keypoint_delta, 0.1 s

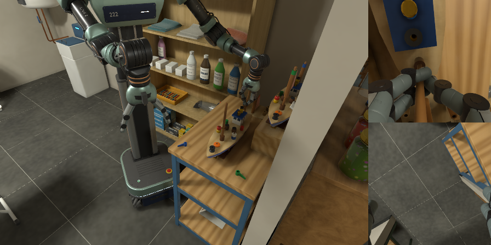R -128 435 552, 0 100 0, 92 0 39, 126, tips 0 -75 146, 12 74 147, -12 74 147. L 327 621 971, -9 99 11, -67 -14 73, 0, tips 0 2 144, 12 -6 145, -12 -5 145. Base. Camera 785, 0 62 79, 100 0 0

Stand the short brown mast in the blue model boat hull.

R500500500500500501500499501i500500500m500500500 L501510501498501501498501501t500496498i500503499m500503499 B500500500
